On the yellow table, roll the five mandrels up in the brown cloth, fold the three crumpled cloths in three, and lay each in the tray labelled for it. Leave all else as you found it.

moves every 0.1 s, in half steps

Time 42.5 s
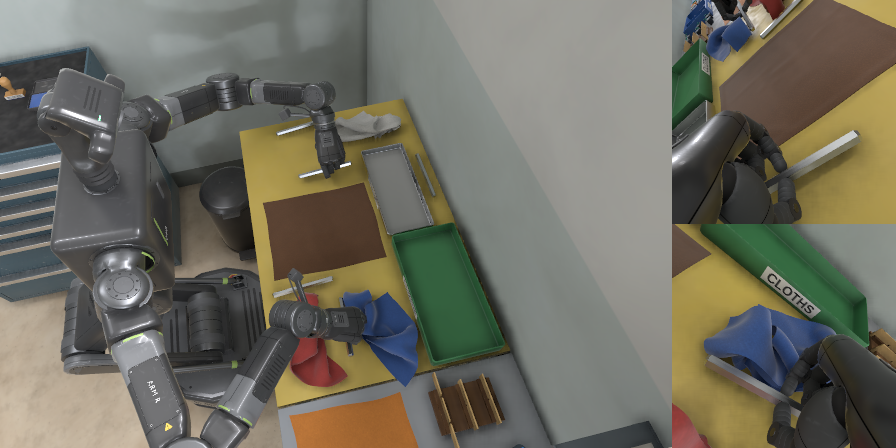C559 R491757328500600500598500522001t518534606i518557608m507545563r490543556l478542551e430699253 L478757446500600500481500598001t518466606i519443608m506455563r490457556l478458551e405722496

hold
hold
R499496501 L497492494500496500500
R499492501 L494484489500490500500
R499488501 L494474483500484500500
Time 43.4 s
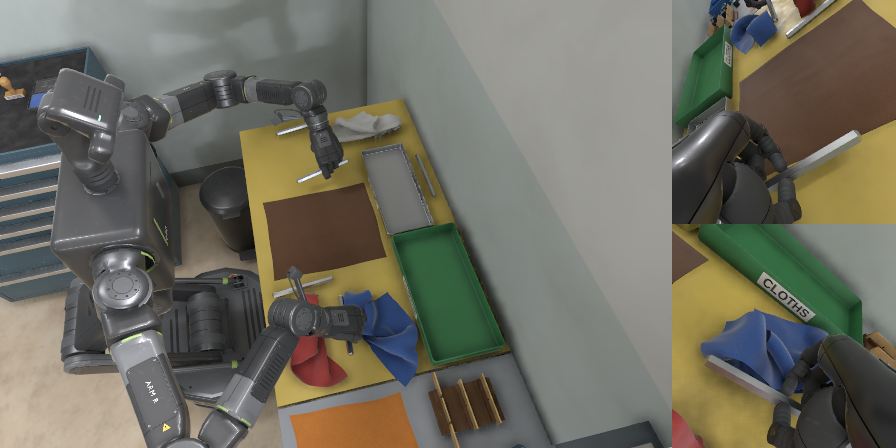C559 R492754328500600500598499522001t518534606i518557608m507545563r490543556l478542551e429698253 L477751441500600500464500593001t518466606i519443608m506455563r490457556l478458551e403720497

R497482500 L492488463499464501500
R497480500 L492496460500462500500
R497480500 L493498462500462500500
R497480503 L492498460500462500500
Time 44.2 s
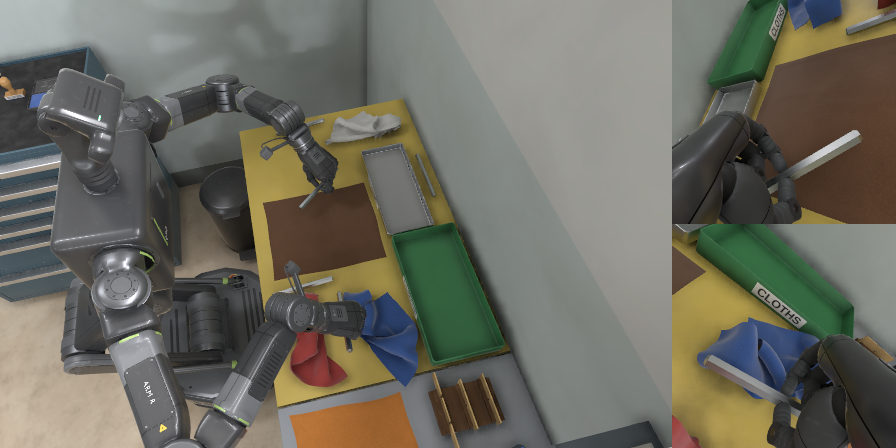C559 R491747328500600500598500522001t518534606i518557608m507545563r490543556l478542551e429697253 L474750425499600500421500562001t518466606i519443608m506455563r490457556l478458551e404723495

R497484500 L493498462500462500500e523506480
R499486501 L493500462500460500500
R497486503 L493498462500460500500
R494488503 L495500460500460500500
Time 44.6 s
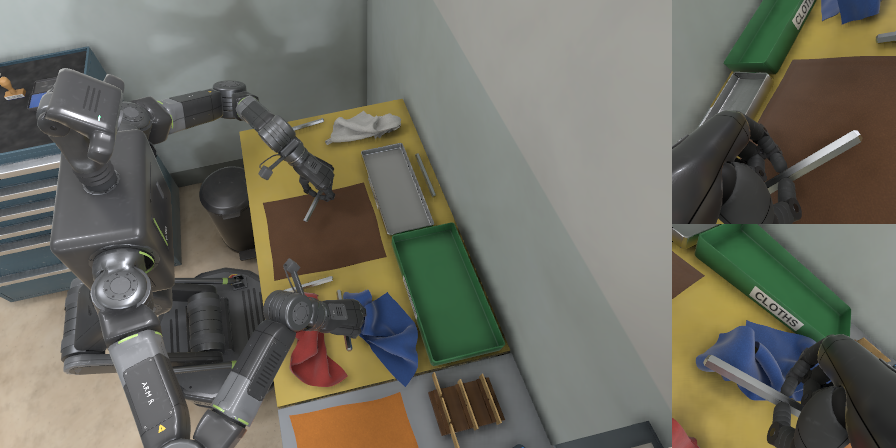C559 R491745328500600500598500522001t518534606i518557608m507545563r490543556l478542551e429697253 L474750417499600500408500539001t518466606i519443608m506455563r490457556l478458551e409725491

R494488503 L495498460501460499500
R493488504 L493500462501462499500
R491488506 L492500460500462500500
R489490508 L492500463500462500500
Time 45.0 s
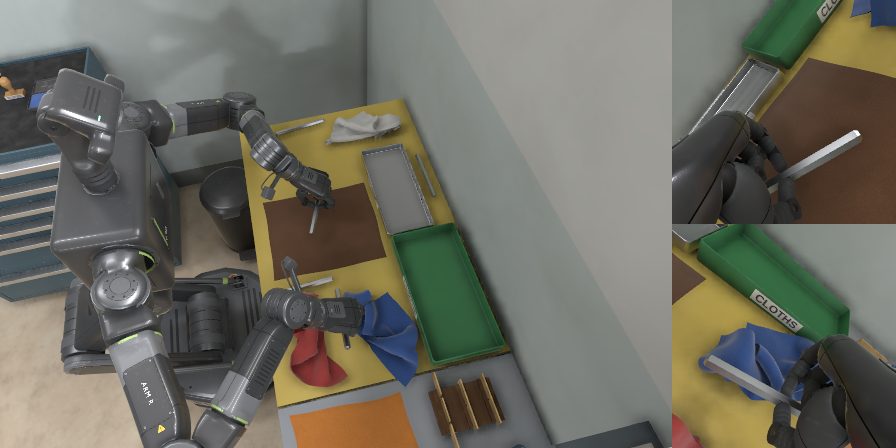C559 R490744329500600500598500522001t518534606i518557608m507545563r490543556l478542551e429696253 L473750410500600500401500515001t518466606i519443608m506455563r490457556l478458551e415728482

R487490510 L492500463500462500500
R486490511 L492502466501466499500
R487492510 L492506469500468500500
R487494510 L490516473500474500500
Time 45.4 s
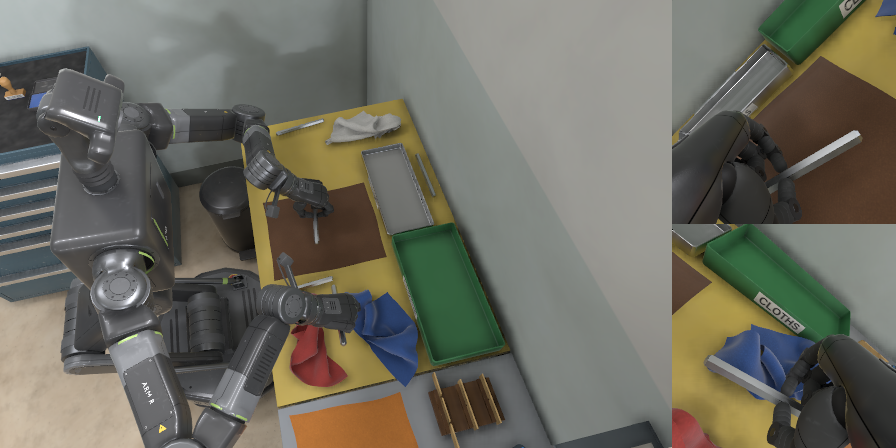C559 R488743331500600500598500522001t518534606i518557608m507545563r490543556l478542551e430696253 L472751403500600500400500492001t518466606i519443608m506455563r490457556l478458551e421732472

R489494508 L490526479500478500500
R490494507 L490532482500482500500
R491494506 L493526487500484500500e504512479
L494516491
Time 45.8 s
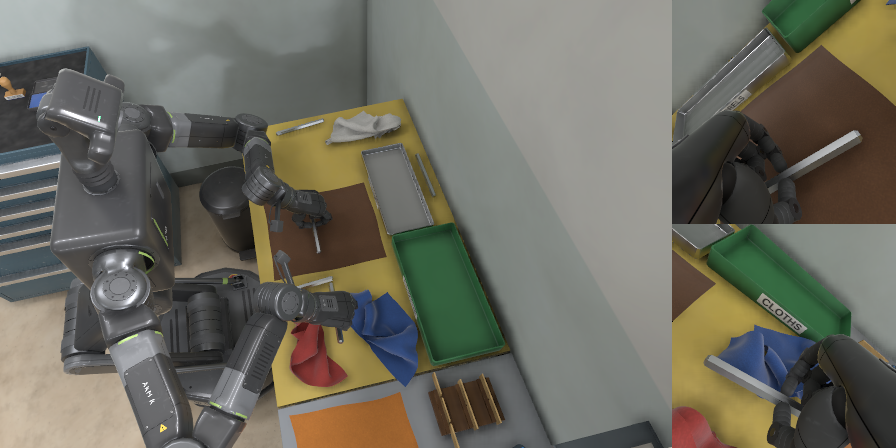C559 R487742332500600500598500522001t518534606i518557608m507545563r490543556l478542551e430696253 L470757400500600500402500481001t518466606i519443608m506455563r490457556l478458551e422735466

hold
R499498501
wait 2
L499500501
L499504501
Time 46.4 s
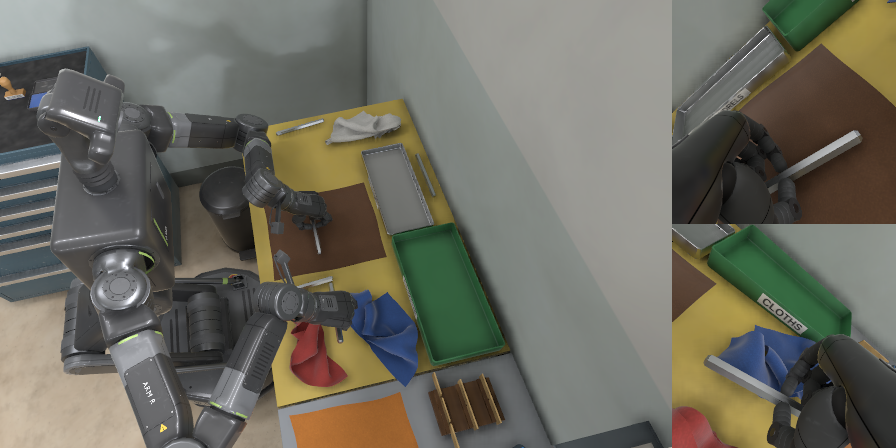C559 R486742332500600500598500522001t518534606i518557608m507545563r490543556l478542551e431696253 L470757400500600500402500480001t518466606i519443608m506455563r490457556l478458551e423735466

L499510501
L499510501
L499510501
L499510501
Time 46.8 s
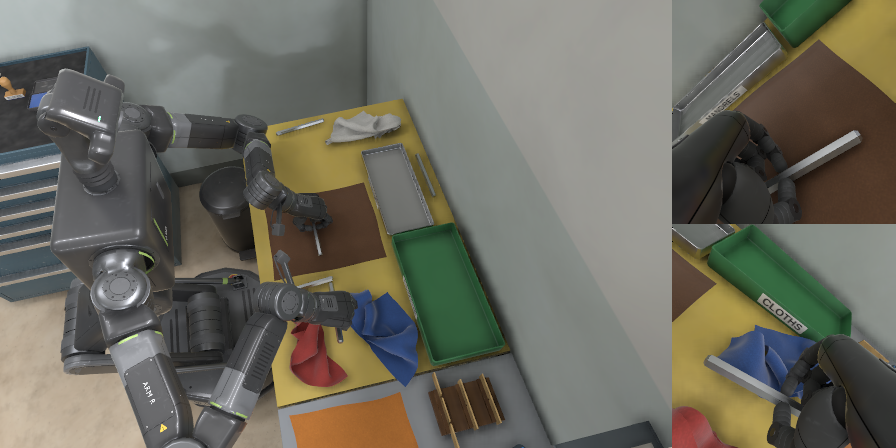C559 R486742332500600500598500522001t518534606i518557608m507545563r490543556l478542551e431696253 L470760400500600500402500480001t518466606i519443608m506455563r490457556l478458551e422736466

L497512503
L496512501500498500500
L496508501
hold
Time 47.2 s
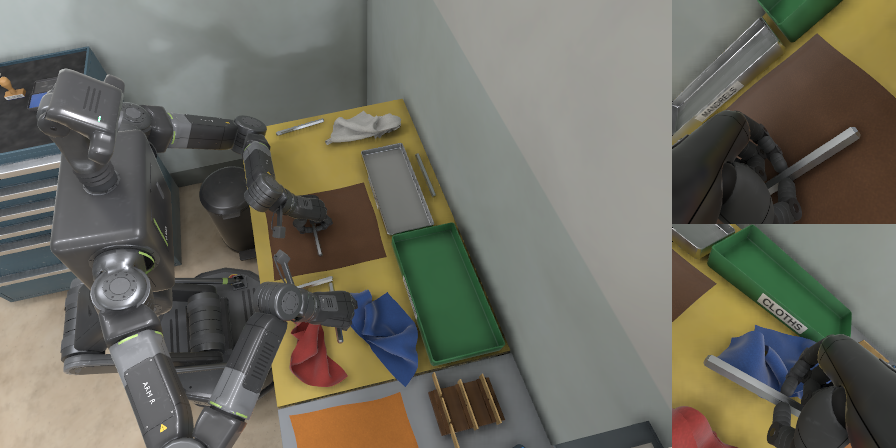C559 R486742332500600500598500522001t518534606i518557608m507545563r490543556l478542551e431696253 L470762400500600500402500479002t518466606i519443608m506455563r490457556l478458551e421737466

hold
L499498501
hold
Lt500496499i501504498
Lt500499499i500502499
Lt500501500i500499500
Lt500502500
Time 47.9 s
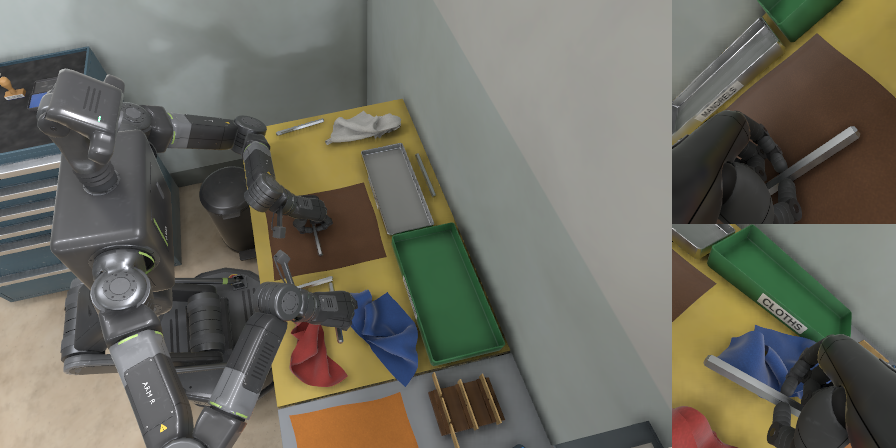C559 R486742332500600500598500522001t518534606i518557608m507545563r490543556l478542551e431696253 L470762400500600500402500479002t518466606i518443608m506455563r490457556l478458551e421738466

Lt500503501i500498500
Lt500503500i500497500
Lt500506500i499492500m500501504r500501502l500501501
Lt500503500m500502507r500500504l501502505
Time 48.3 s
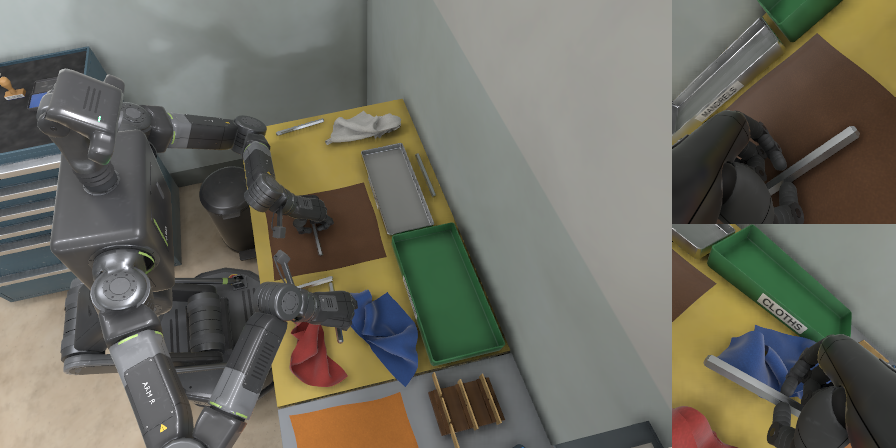C559 R486742332500600500598500522001t518534606i518557608m507545563r490543556l478542551e431696253 L470762400500600500402500479006t518469607i518440608m506455563r490457556l478458551e421738466

Lt499502500m500501508r500501504l500501503
Lm500500506r500503505l501502506
Lm500500505r500503504
Lr500501504
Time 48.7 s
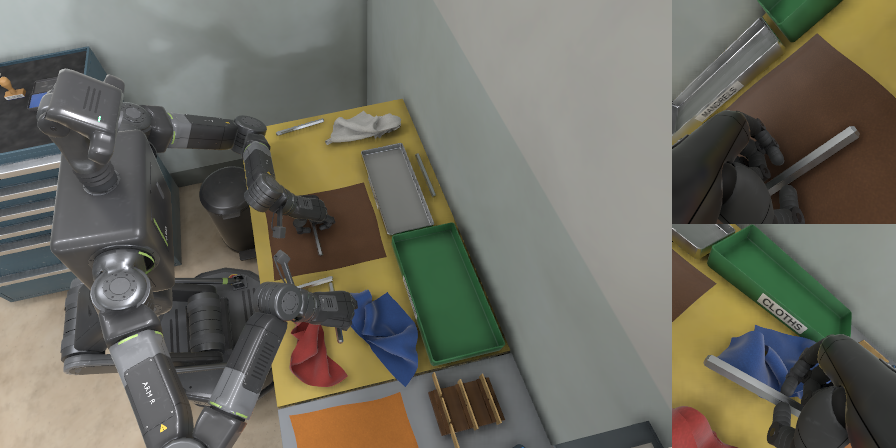C559 R486742332500600500598500522001t518534606i518557608m507545563r490543556l478542551e431696253 L470762400500600500402500479012t517472607i517434608m506457572r490460562l479461557e421737466

Lm500500502r500499503l500500502
Lr500500502
Lr500500502l500500501
hold
hold
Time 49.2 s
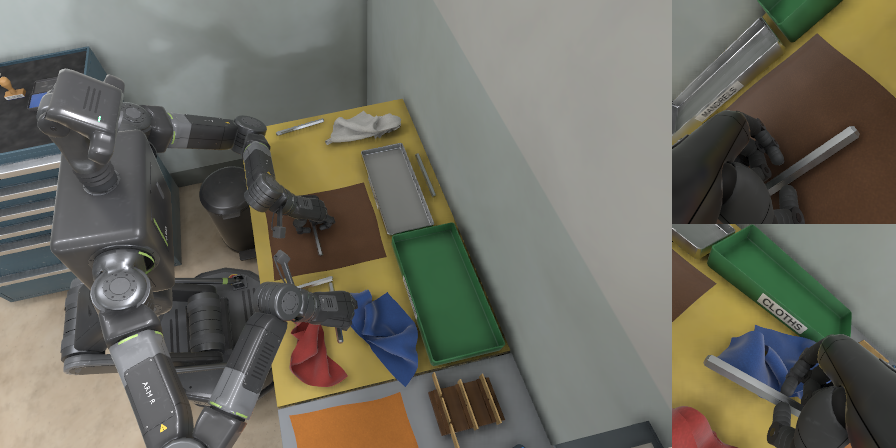C559 R486742332500600500598500522001t518534606i518557608m507545563r490543556l478542551e431696253 L470762400500600500402500479012t517472607i517434608m506457574r490460566l479461559e421737466

R496496504499502501500 L499486501t500501500i500499500
R491494508 L499472501
R490494513 L499460501500502497500
R489494517 L497458503
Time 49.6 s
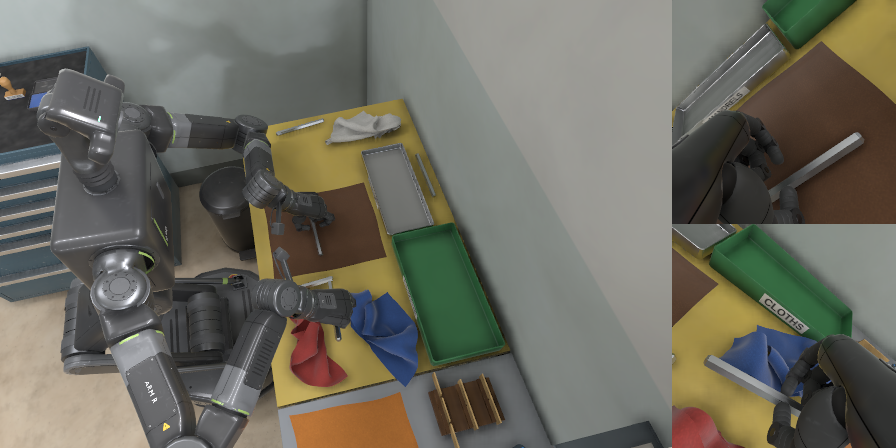C559 R485742333500600500598500521001t518534606i518557608m507545563r490543556l478542551e432697254 L470758400500600500402500479013t517473607i517433608m506457574r490460566l479461559e422736466

R487496521 L497460506
R484496527 L497468508500504500500
R481498538 L496476513500506500500
R478498549 L496478518500508500500
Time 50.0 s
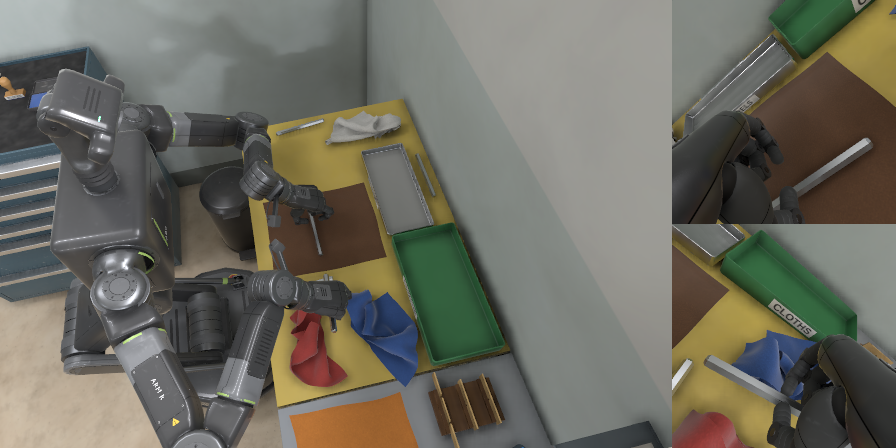C559 R483742339500600500598500521001t518534606i518557608m507545563r490543556l478542551e436698257 L470752401501600500402501482013t517473607i517433608m506457574r490460566l479461559e423734467

R474500565 L494480528500512500500
R470500578e566514559 L493482538500516500500e484482547
R465502590 L491482548500520500500e473480561
R464502597 L490482555500524500500
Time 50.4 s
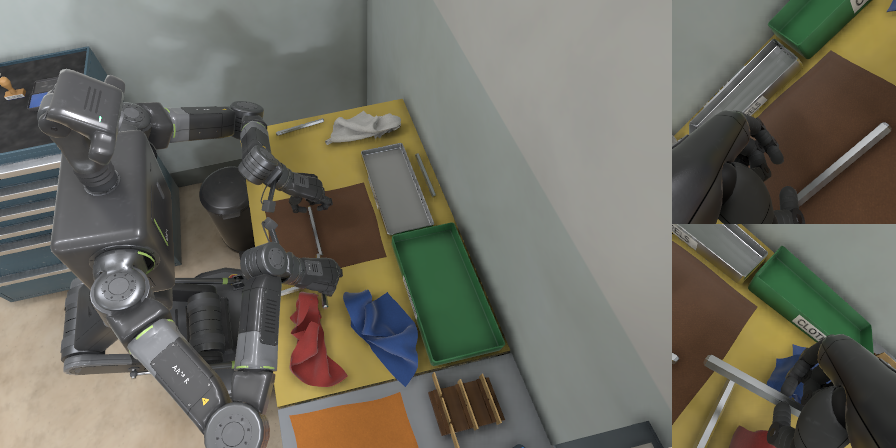C559 R477742354500600500598500521001t518534606i518557608m507545563r490543556l478542551e448701267 L469749409501600500400501493013t517473607i517433608m506457574r490460566l479461559e420731475

R462504602 L490484564500528500500
R462506602 L487488569500530500500
R464506600 L487490575500530500500
R465506596t501505498i501494497 L485490576500532500500
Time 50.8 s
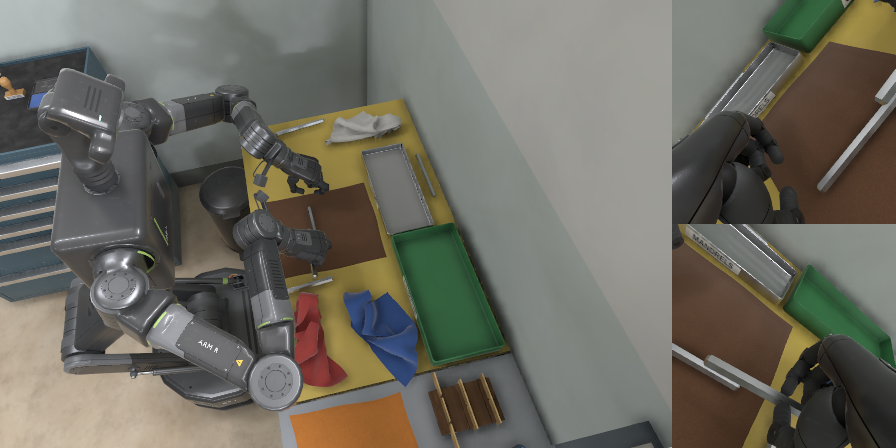C559 R471744373500600500598501521001t518534606i518557608m507545563r490543556l478542551e461705288 L467747422501600500401501513013t517473607i517433608m506457574r490460566l479461559e410727489

R470506586e542494602 L487492578500532500500
R473506575e533470588 L487492575499532501500
R480506556e525460568 L487494572499530501500
R483506542e515476552 L488496571500530500500
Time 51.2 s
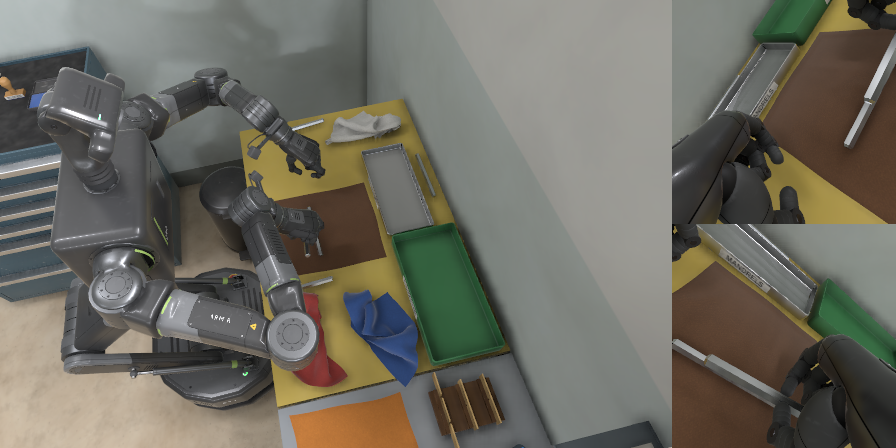C559 R466745386500600499598500521001t518534606i518556608m507545563r490543556l478542551e468702306 L465746436500600500406500533013t517473607i517433608m506457574r490460566l479461559e395721501

R487508530e510488538 L489498572500532500500
R491506523e505492528 L489498575500534500500
R493504518e504486527 L488500579500534500500
R491504517e504484524 L487500583500536500500
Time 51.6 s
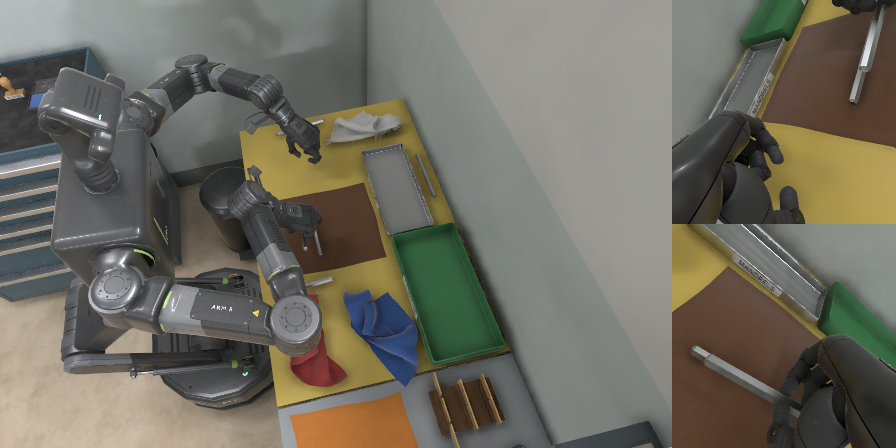C559 R465747391500600500598500521001t518534606i518556608m507545563r490543556l478542551e470700312 L463746451500600500415500553013t517473607i517433608m506457574r490460566l479461559e382715508

R493504515 L485502588500538500500
R494506514 L487502589500538500500
R494504514 L485502588501538499500
R493506513 L485504588501540499500
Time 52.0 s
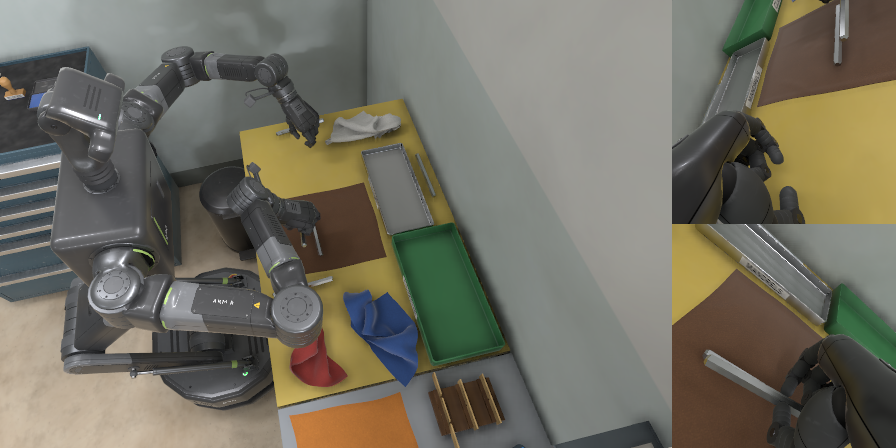C559 R464748395500600500598500521001t518534606i518556608m507545563r490543556l478542551e470699316 L461747468501600500431500573013t517473607i517433608m506457574r490460566l479461559e374711511

R494508511 L485506585500540500500
R496510507 L488506582500536500500
R496510507 L488506573501534501500
R496510504 L490508566503530500500
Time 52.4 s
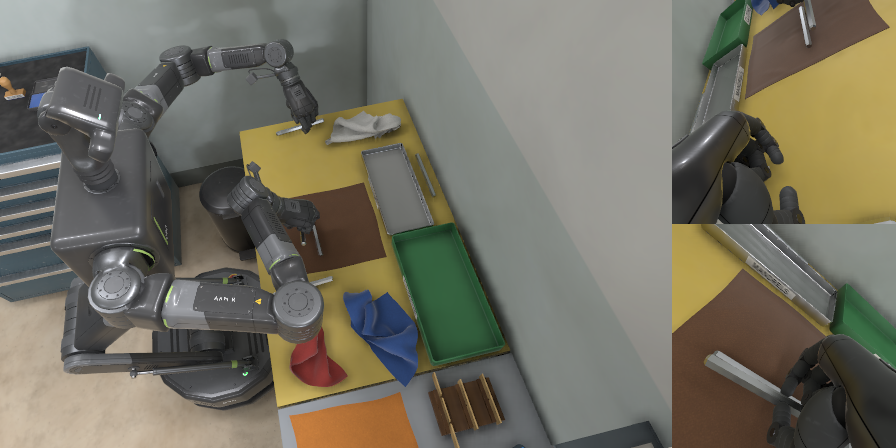C559 R463751397500600499598501521001t518534606i518556608m507545563r490543556l478542551e470700318 L458749484500600499450501587013t517473607i517433608m506457574r490460566l479461559e373710511

R497510503 L490508552503526500500
R499510501 L493508544500520500500
R499510501 L493508532500516500500
R499512499 L494510525501512501500
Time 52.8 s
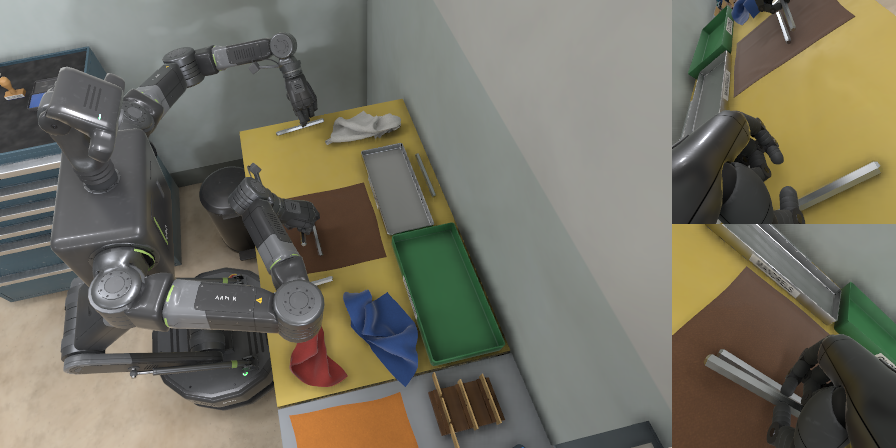C559 R463753397500600500598500521001t518534606i518556608m507545563r490543556l478542551e470701319 L457750492501600499461501592013t517473607i517433608m506457574r490460566l479461559e375711511

R497516497 L493520518501510501500
R499520496 L496530513501508501500
R500520497 L497534508
R499518499 L497530506501504499500
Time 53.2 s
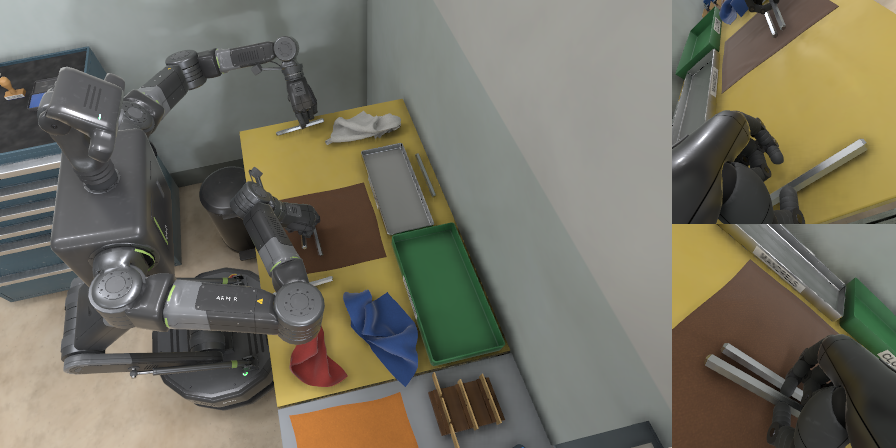C559 R463757397500600500598501521001t518534606i518556608m507545563r490543556l478542551e470703319 L457756495500600500466500594013t517473607i517433608m506457574r490460566l479461559e376713510

R499510499 L497518503
hold
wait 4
R499498496 L500496497
hold
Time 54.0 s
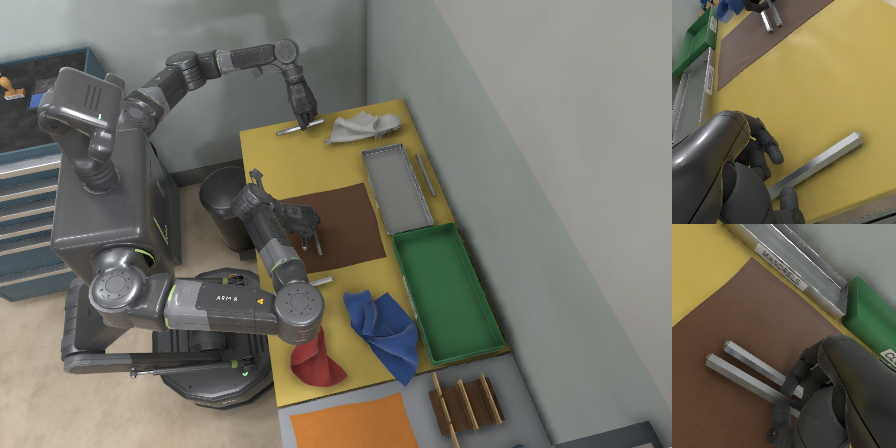C559 R463758397500600500598500521001t518534606i519556608m507545563r490543556l478542551e470704319 L456758496501600500467500594013t517473607i517433608m506457574r490460566l479461559e376714510

hold
R500498497 L499498496
hold
hold
R499496496500498500500 L499498499
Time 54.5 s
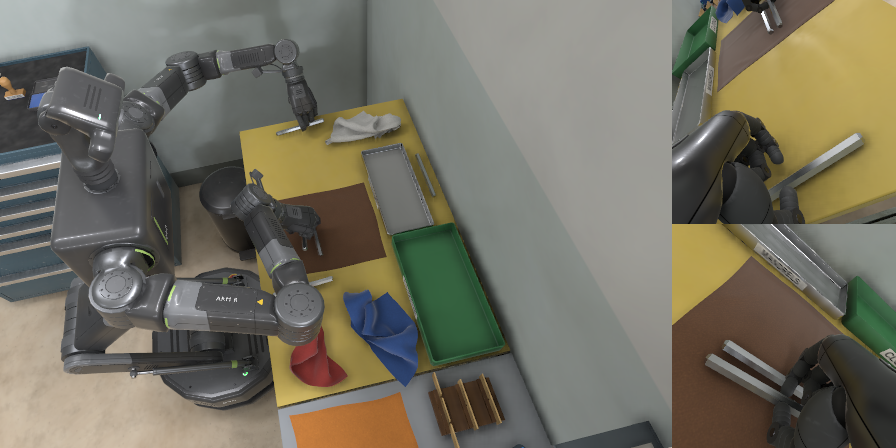C559 R463758397500600500598500521001t518534606i519556608m507545563r490543556l478542551e470704319 L457758495501600500467500594013t517473607i517433608m506457574r490460566l479461559e376714510

R499496493500494500500 L499500499
R499494490501490499500 L497502500500498503500
R500494489501488499500 L497504500
R500496492501490499500 L497506500
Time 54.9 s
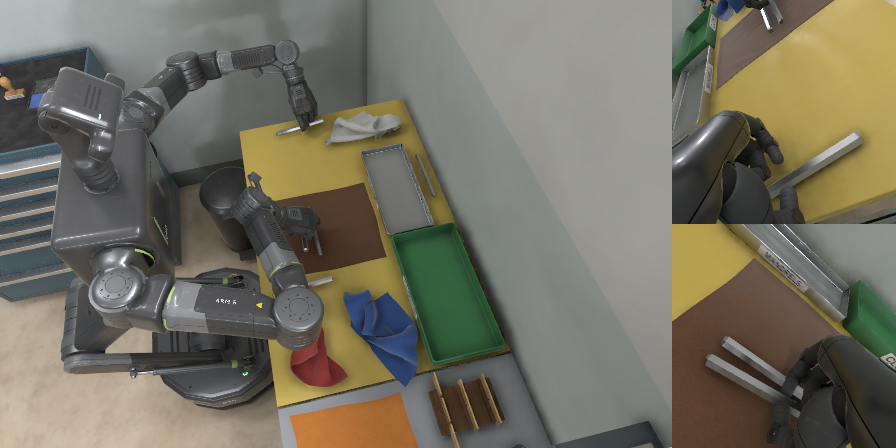C559 R463758396500600500597500526001t518534606i519556608m507545563r490543556l478542551e470703316 L456759496499600500466500594013t517473607i517433608m506457574r490460566l479461559e376714510

R500498494500494500500 L499506499
R499500496500496500500 L499506499
R499502499 L499506499e499496501
R499506499 L499508499
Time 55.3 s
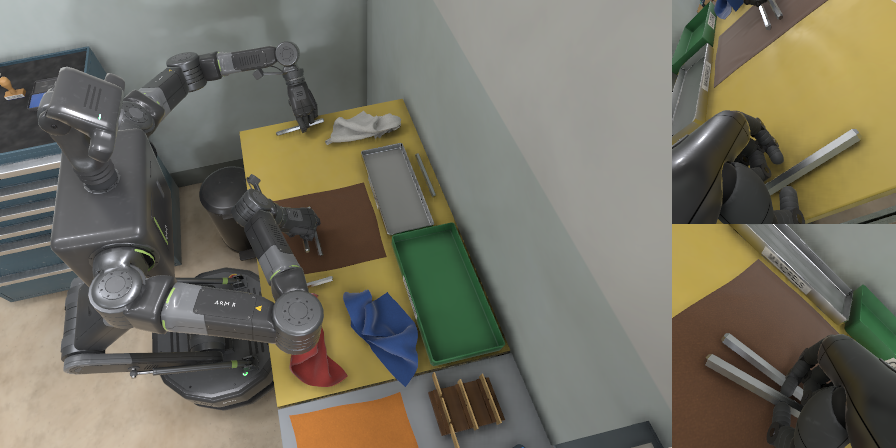C559 R463758395500600500596500529001t518534606i519556608m507545563r490543556l478542551e470703314 L456761496499600500466500594013t517473607i517433608m506457574r490460566l479461559e376714510

R499512499 L499506499
R499514496 L499506496
R499514496 L499506496
R499512499 L497504497
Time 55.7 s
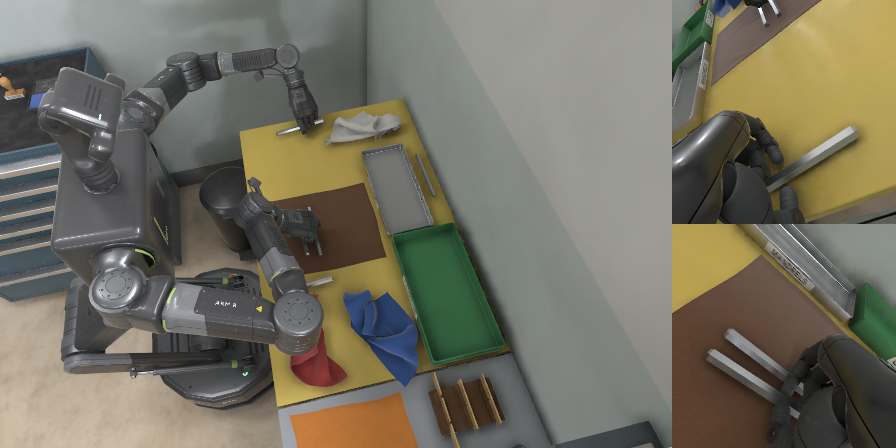C559 R463761395500600500596500529001t518534606i519556608m507545563r490543556l478542551e469705314 L456763496499600500466500594013t517473607i517433608m506457574r490460566l479461559e376714510

R499510499 L499502499
hold
hold
hold
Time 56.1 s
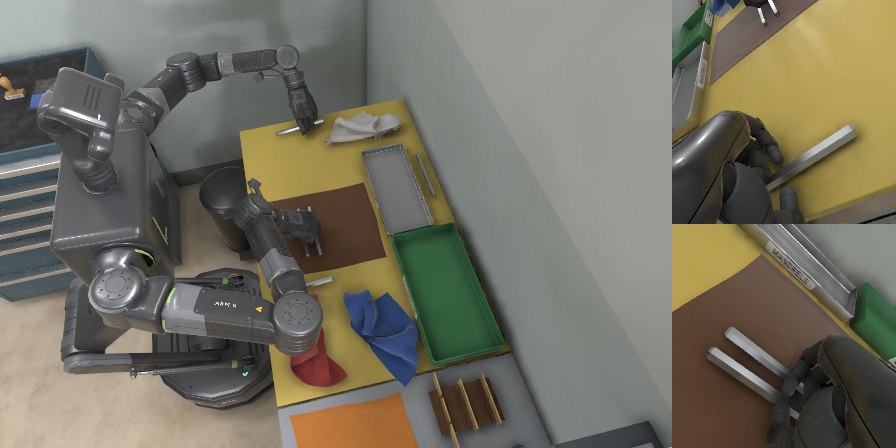C559 R463761395501600500596499529002t518534607i519556608m507545563r490543556l478542551e469705314 L456763496499600500466500594013t517473607i517433608m506457574r490460566l479461559e376715510

hold
R497502497
R497500497497500503500
hold
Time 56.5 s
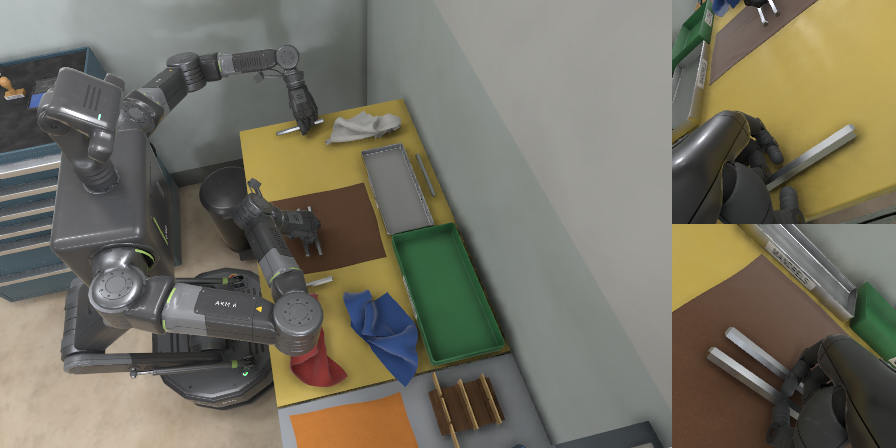C559 R463761395501600500596499529002t518534607i519556608m507545563r490543556l478542551e469705314 L456763496499600500466500594013t517473607i517433608m506457574r490460566l479461559e376715510

hold
hold
R499498499500500500500
L499498499
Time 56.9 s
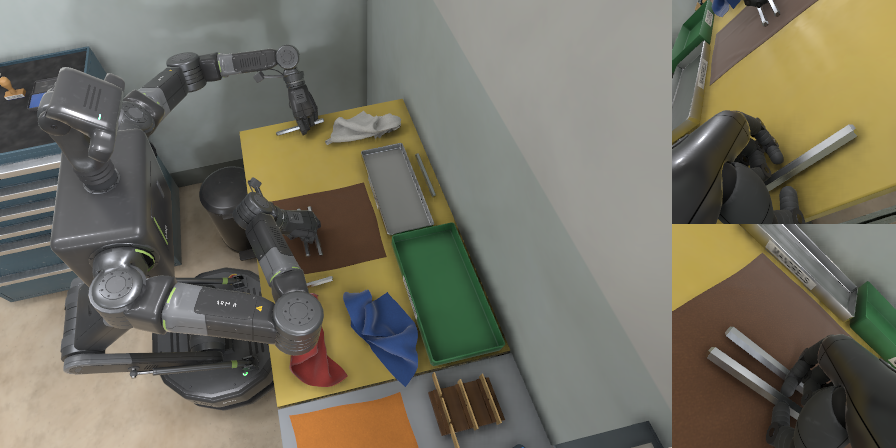C559 R463761395500600500596500529002t518534607i519556608m507545563r490543556l478542551e469705315 L456763496499600500466500594013t517473607i517433608m506457574r490460566l479461559e376715510

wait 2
Rt500503498i501497498
Rt500501500i500499500
Rt500499500i500501500
Rt500498500i500502500
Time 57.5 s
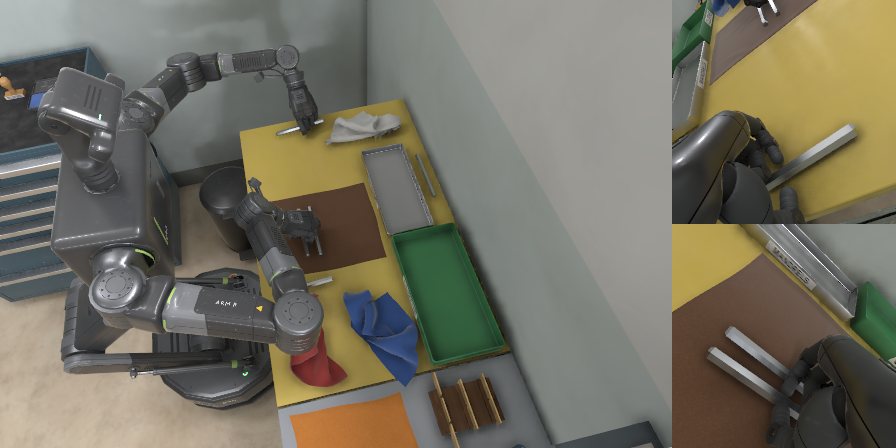C559 R463761395500600500596500529002t518533607i519557608m507545563r490543556l478542551e469705315 L456763496499600500466500594013t517473607i517433608m506457574r490460566l479461559e376715510

Rt500497500i500503500
Rt500497500i499503500
Rt500497500i499507500m500499503r500498502l500499502
Rt500499500i499507500m500499507r500499504l501498503
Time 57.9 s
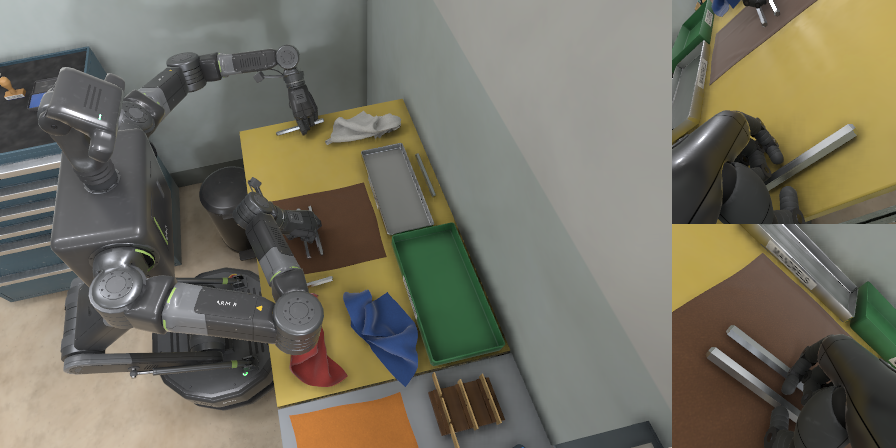C559 R463761395500600499596500529008t518530607i518560608m507545563r490543556l478542551e469705315 L456763496499600500466500594013t517473607i517433608m506457574r490460566l479461559e376715510

Ri499506500m500499509r500497505l501498506
Ri500501500r500499506l500500504
Rt499500500i500499500m500500505r500500504l500499503
Rr500500504l500500502
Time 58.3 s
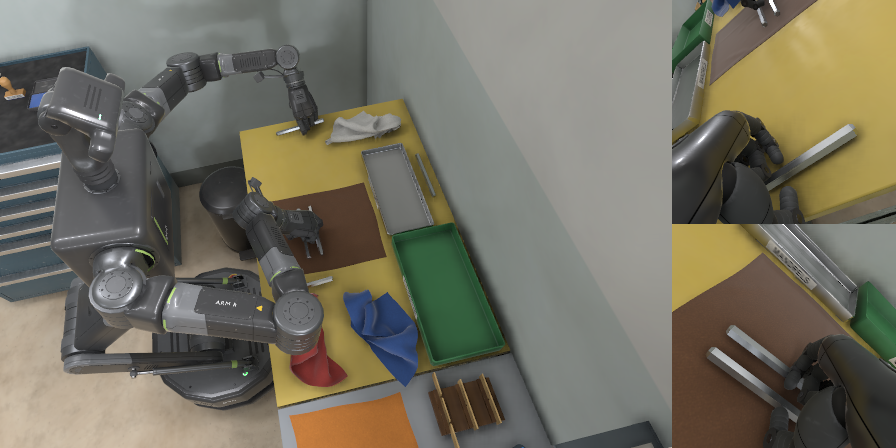C559 R463761395500600499596500529010t518530607i518565608m507543572r490540563l478540557e469705315 L456763496499600500466500594013t517473607i517433608m506457574r490460566l479461559e376715510

hold
Rl501500502
Rr500500501
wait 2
R499484496
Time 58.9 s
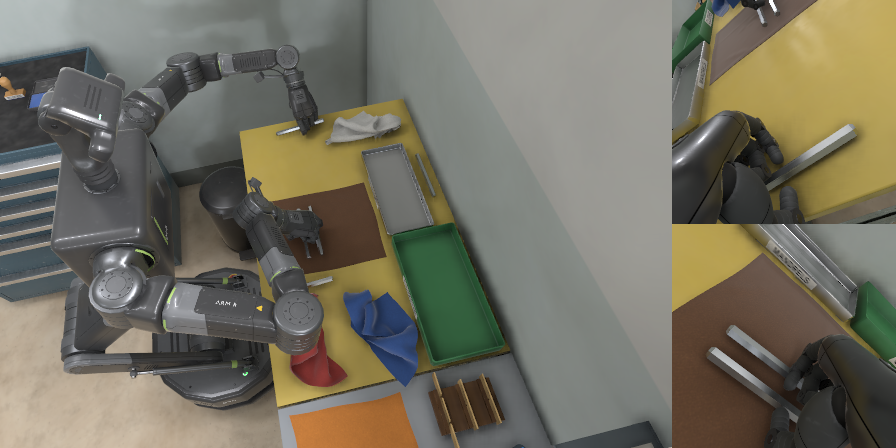C559 R463761395500600499596500529009t517530607i518564608m507543574r490540566l479539559e469705315 L456763496499600500466500594013t517473607i517433608m506457574r490460566l479461559e376715510

R499470496
R499454496501500501500
R499448493
R502446484
